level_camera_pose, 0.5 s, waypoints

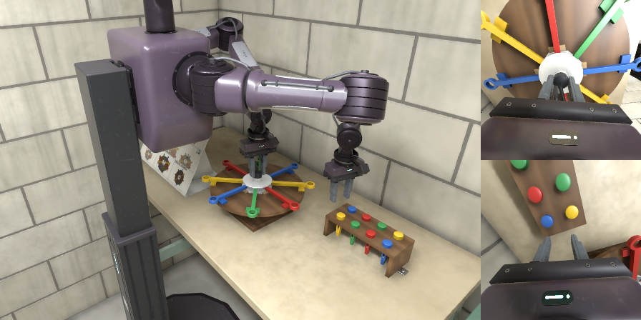R 304 622 915, 0 100 1, -92 0 -38, 40. L 51 590 1013, 0 100 0, -91 0 -41, 29. Base. Camera 743, 0 47 88, 100 1 0
R576655479500600501408500462040 L513647503500600500409500459029 B500500500

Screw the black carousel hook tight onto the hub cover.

R576656479500600501408500461040 L513647503500600500422500562000
